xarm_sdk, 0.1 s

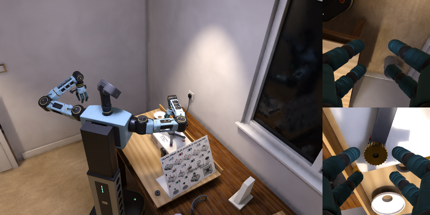R 486 -347 233, 0 0 -100, -49 87 0, 38, tips 18 -27 131, 19 27 131, -19 26 131, -19 -26 131. L 330 372 399, 0 0 -100, 49 87 0, 28, tips 19 22 131, 19 -22 131, -19 -21 131, -19 21 131. Base. Camera -1129 -682 1607, 77 20 -60, 27 -96 3
right.set_servo_cartesian([485.8, -346.9, 232.9, 179.9, -0.1, -150.5])
right.set_gripper_position(287)
right.move_thumb(18.5, -27.1, 130.7)
right.move_index(18.6, 26.8, 131.5)
right.move_middle(-18.6, 26.0, 131.1)
right.move_ring(-18.6, -26.1, 131.2)
left.set_servo_cartesian([330.4, 371.8, 399.5, 179.9, 0.0, 150.4])
left.set_gripper_position(211)
left.move_thumb(18.6, 22.1, 130.7)
left.move_index(18.6, -21.9, 130.7)
left.move_middle(-18.6, -21.3, 130.6)
left.move_ring(-18.6, 21.5, 130.8)
base.move(0.0, 0.0, 0.0)

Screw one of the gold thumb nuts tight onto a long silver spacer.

right.set_servo_cartesian([477.0, -338.7, 233.4, 179.9, 0.1, -114.0])
right.set_gripper_position(288)
right.move_thumb(18.5, -26.9, 130.7)
right.move_index(18.6, 26.7, 131.5)
right.move_middle(-18.6, 25.8, 131.1)
right.move_ring(-18.6, -25.8, 130.8)
left.set_servo_cartesian([330.5, 371.7, 399.5, 179.9, 0.0, 150.4])
left.set_gripper_position(213)
left.move_thumb(18.6, 22.4, 130.7)
left.move_index(18.6, -22.5, 130.8)
left.move_middle(-18.6, -21.7, 130.7)
left.move_ring(-18.6, 21.3, 130.5)
base.move(-0.1, 0.0, 0.0)
